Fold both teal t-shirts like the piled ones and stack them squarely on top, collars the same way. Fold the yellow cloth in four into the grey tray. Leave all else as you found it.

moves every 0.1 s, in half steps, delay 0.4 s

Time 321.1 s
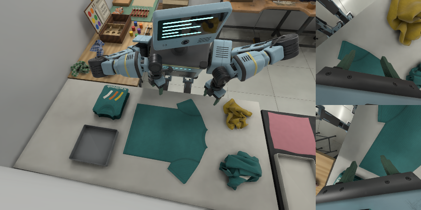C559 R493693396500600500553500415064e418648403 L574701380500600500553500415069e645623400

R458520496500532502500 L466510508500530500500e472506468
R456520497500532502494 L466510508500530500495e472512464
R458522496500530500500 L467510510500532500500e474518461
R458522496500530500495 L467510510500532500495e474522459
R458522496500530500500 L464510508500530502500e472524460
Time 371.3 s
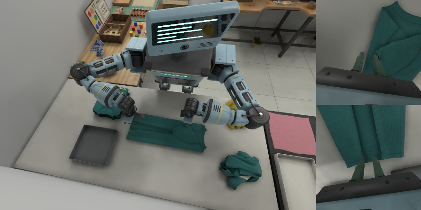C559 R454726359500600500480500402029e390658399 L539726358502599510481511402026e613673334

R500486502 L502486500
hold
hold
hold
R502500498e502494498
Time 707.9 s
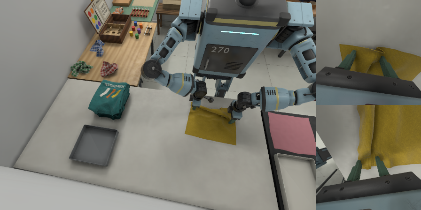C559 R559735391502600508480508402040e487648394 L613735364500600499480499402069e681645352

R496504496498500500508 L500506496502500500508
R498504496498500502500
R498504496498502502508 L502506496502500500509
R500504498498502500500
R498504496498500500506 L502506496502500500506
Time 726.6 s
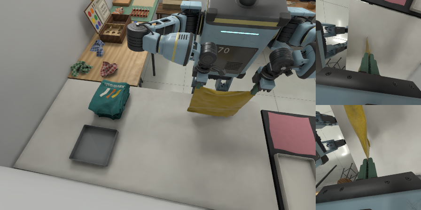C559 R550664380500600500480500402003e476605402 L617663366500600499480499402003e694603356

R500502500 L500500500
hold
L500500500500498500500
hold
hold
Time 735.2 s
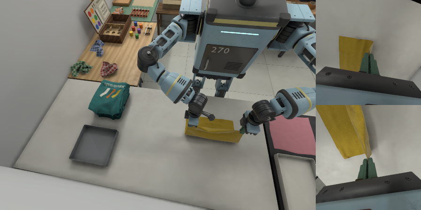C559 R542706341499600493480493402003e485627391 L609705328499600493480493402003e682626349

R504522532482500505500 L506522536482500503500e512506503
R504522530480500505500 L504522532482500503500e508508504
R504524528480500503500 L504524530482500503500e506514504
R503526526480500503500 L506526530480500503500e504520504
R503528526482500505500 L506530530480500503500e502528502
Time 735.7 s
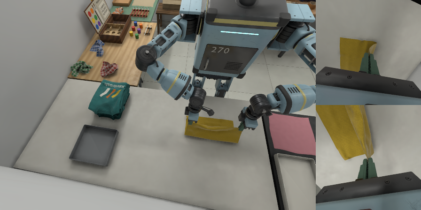C559 R543709347496598483481482404003e483627393 L610708334497598482480482404003e684627350

R501528526480500505500 L504530528480500505500e500532502
R501530524480500503500 L504532528480500503500
R501530522480500503500 L503530526480500503500
R503532518480500505500 L503532522480500503500
R503534516480500505500 L505536518480500503500
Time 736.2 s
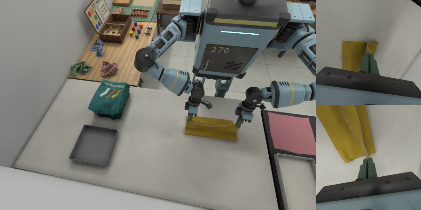C559 R544716354492593465482464408003e480632396 L611715342493593465481464409003e686632351

R503534514480500505500e512534501 L505538516482500503500
R507534514482498503500e531504474 L503536514482500503500
R511528511486498501500e566450430 L501528510486500503500
R504522504490500501500e595420410 L502524508490500503500
R498512498490502505500e598428426 L502520504490500503500
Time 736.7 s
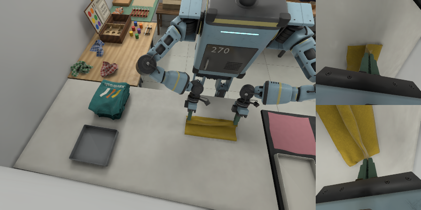C559 R544724359489585448483447417003e481643398 L612724348490585448483447417003e684642352

R496508498e564464460 L502520506492500500500
Re523486487 L500514506494502500500
L500508502
hold
L502502500
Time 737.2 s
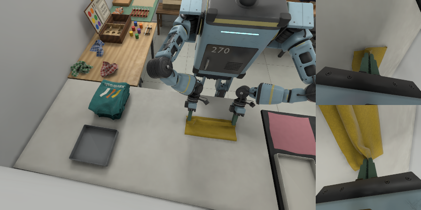C559 R546731362487578439485438423003e499632382 L613731350488578438485437424003e682651355

hold
hold
R498492500504500500500 L498492498504498500500
R498484496508500498500e478484509 L498480494508498500500
R497474490510500497500e465480516 L497468488512500497500
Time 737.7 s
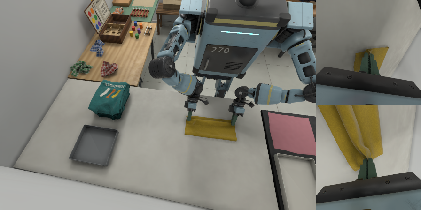C559 R545731361487578439485438423003e502630381 L613732351487577437484436425003e681653355

R495470488514500497500e459476520 L495462484516500497500
R495466484516500495500e461472522 L495460482518500497500
R495466482516500495500e463474522 L495462480518500497500
R495470480516500495500e469480520 L495466478518500497500
R495472478516500497500e473484520 L495468476518498497500
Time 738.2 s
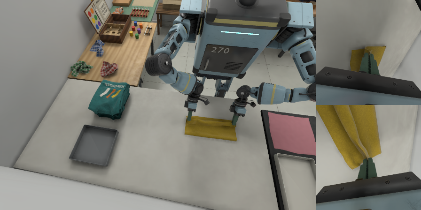C559 R545727360488582444484443419003e498628382 L612728349489581442484441421003e682649354

R495470476516500497500e477486517 L495466474516498497500
R495470474516500497500e481488515 L494468472516500497500
R494472472516500495500e483492513 L494472470518500497500
R494470468516500495500e487494511 L492468466516500497500
R494474466516500497500e492498506 L492470464516500497500
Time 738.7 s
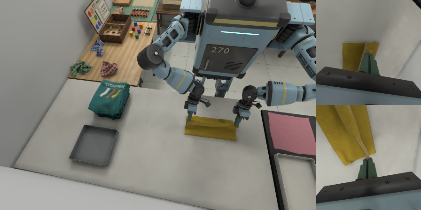C559 R543718355491590457482456412003e488621388 L611718343492590457483456412003e685638351

R494476464516500497500e500494500 L492474462514500497500
R492478462516500497500e508488496 L492478460514500499500
R492484462514500497500e512490491 L494484460514500499500
R494492460512500497500e515496489 L494492458512500497500
R492502458512500497500 L492502456512500497500
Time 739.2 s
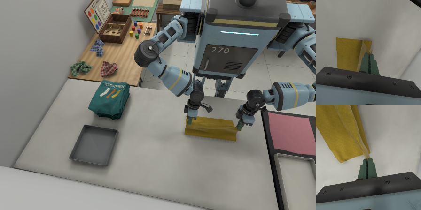C559 R542711347494595471481470406003e484619391 L609710335495596471482470406003e684629350

R489506455512500497500 L489506451510500497500
R489514453510500497500 L491512448510500497500
R492518456508500498500 L491518452508500498500
R492520464506500500500 L494518460506500500500
R495520480 L497520480
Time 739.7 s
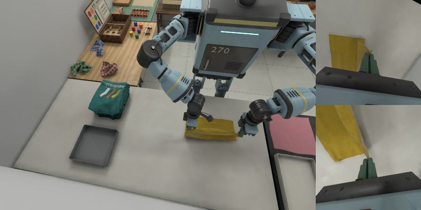C559 R539709335497598483480483403003e487618389 L607707323497598483481483403003e681626349

R500520498496500500500 L500522500496500500500e496506500
R503524516488500503500 L505528518488500501500e508502502
R506528530482500505500 L506528532482500503500
R506528536482500505500 L508528540482500503500
R508522538482500503500 L508526540482500503500
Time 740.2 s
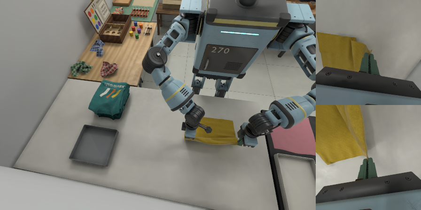C559 R538714327498599489480488403003e493623385 L605713314498599489481489402003e674630348

R508520536484500503500 L508524540484500503500
R506520536486500503500e490508507 L506522540486500503500
R508518538486500503500e492510506 L506518538488500503500
R508518538488500503500e490514509 L508516540488500503500
R508514536490500501500e490516509 L506512536490500503500
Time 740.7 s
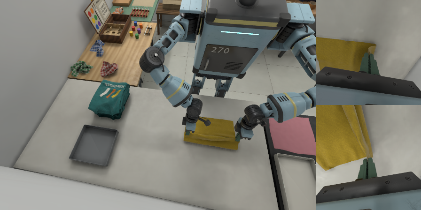C559 R539720335494596474481473406003e490625387 L607720323495596473481473406003e678632349

R506512532490500501500 L506512532492500502500
R503508524492500502500 L505510526494500500500
R503504516496500502500 L505506518496500500500
R502502508
L500500502
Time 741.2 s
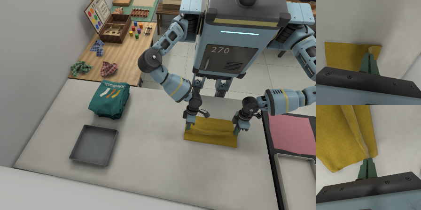C559 R541724345493593463481462409003e487628389 L609724333492593463482462409003e681636351

hold
hold
hold
R500500506496500500500 L502500506496500500500
R503502512494500500500 L503502512494500500500
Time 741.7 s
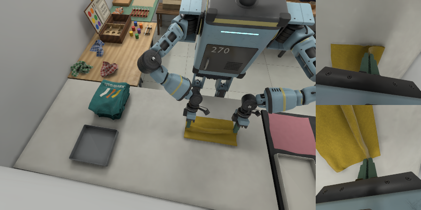C559 R542725348492591460482460410003e486630390 L609725336492591460483460410003e682638351

R503506520492500502500 L503506520492500502500
R503506524492500502500 L505506524490500503500e500510502
R503508524492500502500 L507508524490500501500
R505508524490500503500 L503508524492500500500
R505510526492500502500 L503512526494500500500
R505510526494500500500 L505512524494500500500
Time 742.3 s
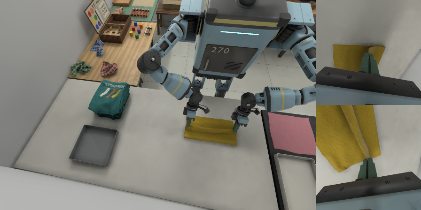C559 R542726350491590457482456412003e486632391 L610725338491590457483456412003e683640352

R505512524494500500500 L505512524494500502500
R503512524 L503512524
R503512522498500500500e506512500 L503514520498500500500
R503510518498500500500 L503514516
R505510514 L503512514498500500500
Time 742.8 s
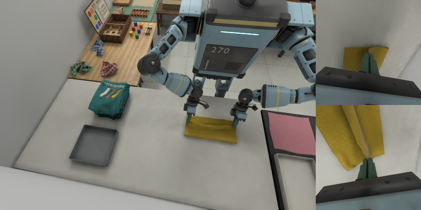C559 R544728357490586451483450415003e485637392 L611728345490586450483449415003e682644352

R503508510 L503508510
hold
hold
hold
R500500500502500500506 L500500500502500500506
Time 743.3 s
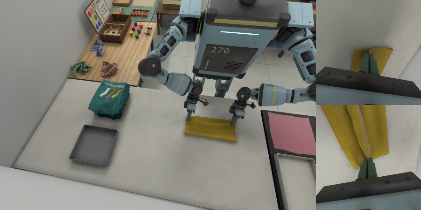C559 R545731362490585448483447417003e486641393 L612731350490585448484447417003e682649354

R500500500504500500514 L500500500504500500514
R500500500508500500500 L500500500510500497500
R500502502514500497500 L500500502514500497500
R500502504518500495500 L500500504518500497500
R500502506522500495500 L500500506522500497500
R502504508526500495500e496488500 L502502506526500495500
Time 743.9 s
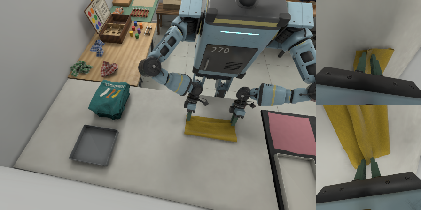C559 R545731363490586450483449416017e486641393 L612732350490585449484448416017e682649354

R503506512530500494500e494496504 L503506510530500494500
R503506516534500494500e496494502 L503506514532500494500
R503504516532500494500e502490498 L501504516532500494500
R505504520528500494500e504490496 L501502520528500494500
R505504524524500495500e502492496 L503502524524500497500
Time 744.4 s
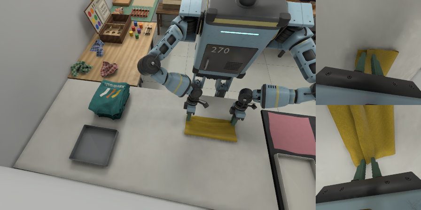C559 R545732364493594465481465408017e485637392 L613732352493594465482465408017e683645353

R506502528522500495500 L506502528522500497500
R506502532522500495500 L508502530520500497500
R506502532518500497500 L506500528518500497500
R506502530514500497500 L505500526514500497500e496496498
R505498522 L503498520508500498500
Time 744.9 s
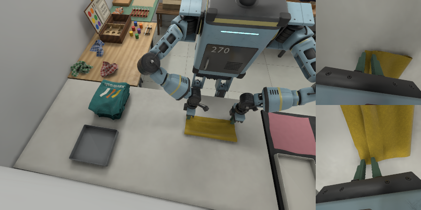C559 R546733369498600492480492402017e485635392 L613734357498600492481492402017e682642352

R503496514502500500503 L503496516504500500503
R503488512 L503490512502500500500
R503482510 L502482508
R500478506 L500476506
R500478504 L500478504
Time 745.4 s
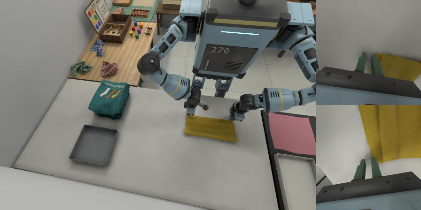C559 R548733377501600506480506402017e485636392 L615734364501600506481506402017e682641352

R500480500 L500482502
R500484500502500500504 L500486500500500500504
R500484494500500500500 L498484494
R499480484498500500508 L495480484498500500505
R499472474496500500500 L493470474496500500500
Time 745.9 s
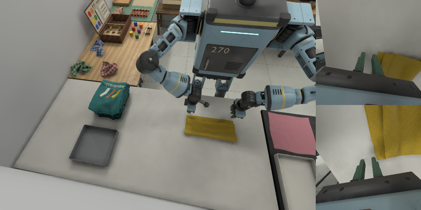C559 R548729379501600506480506402020e483633393 L615729366501600507481507402020e683639352

R496462468496500500504e500470496 L492462466494500500503
R496458466496500500500e500466496 L490460465
R496458466496502502503 L490460465496500500503
R496462468496502502500 L490464467494500500500
R496468472496500500500 L492468472
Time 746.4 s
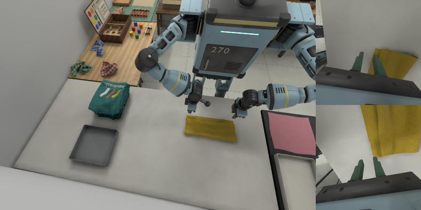C559 R548723376501600505480505402028e483630393 L614723363501600505481505402029e684636351

R499478480496500500500 L495476480498500502500
R499484486 L497484484498500502500
R500492494 L498492492498500500500
R500496498
hold
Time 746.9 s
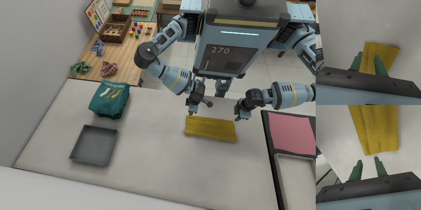C559 R547713367500600501480501402035e482622393 L612713354501600501481501402035e684629350

hold
R506510500500500500519 L504510506500500500519
R512520497498500500540 L507520512500500500540e500504502
R520532495498500500540 L507530518500500500540
R522538495498498500540 L507538520500500500540
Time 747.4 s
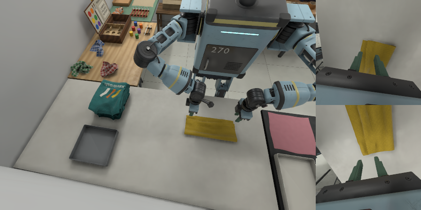C559 R547711365500600500480500402035e482621393 L611711352500600500481500402035e684628350

R520546499500500500530 L509546520500500500534
R514546495498500500517 L507546512500500500521
R508548498 L502548508500500500500
R502550500 L500548504
R500548500500500500500 L500544500
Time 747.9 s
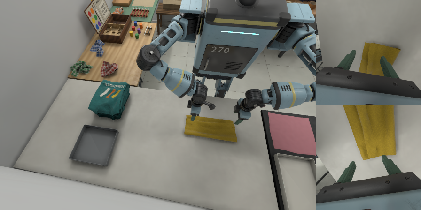C559 R550717365500600499480499402083e486625390 L613717356500600500481500402079e684631350

R500544500e514522493 L500540500
R500534500 L502532500
R500522500 L502522500e494508500
R500510500 L500510500
hold
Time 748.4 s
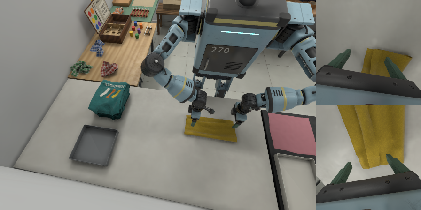C559 R552730364500600499480499402100e490634388 L614730357500600500481500402100e682639351

hold
hold
R500500502 L500500502
R500500504 L500500504
R500500506 L500500506
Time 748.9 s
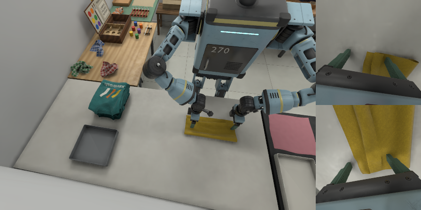C559 R552735364500600499480499402100e492637387 L614735357500600499481500402100e681641352

R502500508 L502500508
R503500510 L503500510
R503500512 L503500510
R503500510 L502500508
R500500508 L500500508
R500500504 L500500506
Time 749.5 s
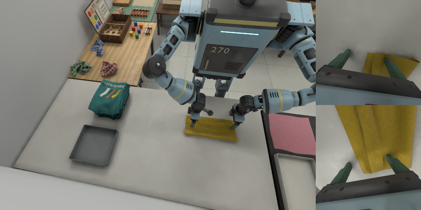C559 R553735366500600499480499402100e492637387 L614735359500600499481499402100e681642352

R500500504 L500500504
R502498502 L500498502
R502494502 L500496502
R502490502 L500492500
R500488502 L500490502
